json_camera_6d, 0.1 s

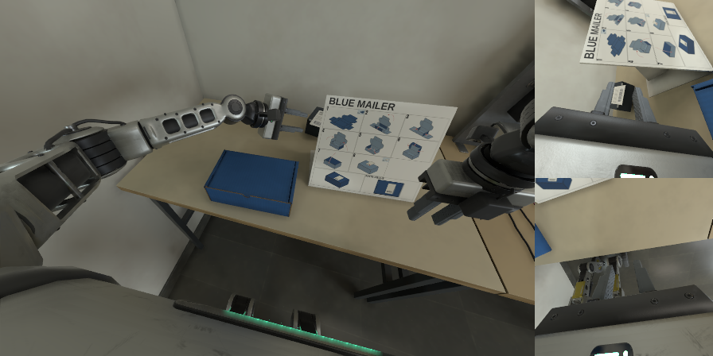R 305 72 340, 0 62 78, 98 17 -13, 34. L 99 -167 534, 90 0 44, -23 86 46, 33. Base. Head 12 52. Camera 1293, 0 -62 -78
{"right": {"position": [0.305, 0.072, 0.340], "rotation": [0.211, -0.765, 0.608, 0.977, 0.168, -0.129], "gripper": 0.034}, "left": {"position": [0.099, -0.167, 0.534], "rotation": [0.374, 0.510, -0.775, -0.226, 0.860, 0.457], "gripper": 0.033}, "base": [0.000, 0.000, 0.000], "head": [0.206, 0.901]}

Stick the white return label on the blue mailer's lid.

{"right": {"position": [0.305, 0.071, 0.341], "rotation": [0.212, -0.763, 0.610, 0.977, 0.168, -0.129], "gripper": 0.034}, "left": {"position": [0.099, -0.167, 0.535], "rotation": [0.373, 0.509, -0.776, -0.227, 0.861, 0.456], "gripper": 0.033}, "base": [0.047, 0.000, 0.000], "head": [0.206, 0.898]}
